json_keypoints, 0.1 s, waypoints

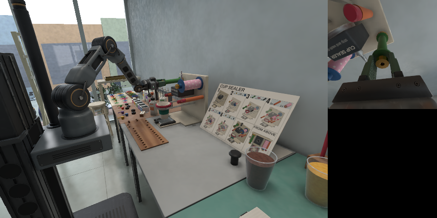R 619 277 275, 100 -2 0, 2 97 24, 32. Base. Camera 151 -766 452, 39 87 -32, 90 -43 -7
{"arm": {"points": [499.5, 279.1, 274.6, 619.0, 251.1, 268.4, 620.0, 301.9, 281.2]}, "base": [0.0, 0.0, 0.000]}

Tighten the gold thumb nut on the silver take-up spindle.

{"arm": {"points": [499.8, 279.6, 273.9, 619.2, 249.7, 267.6, 620.4, 304.2, 281.4]}, "base": [0.5, 0.0, -0.001]}
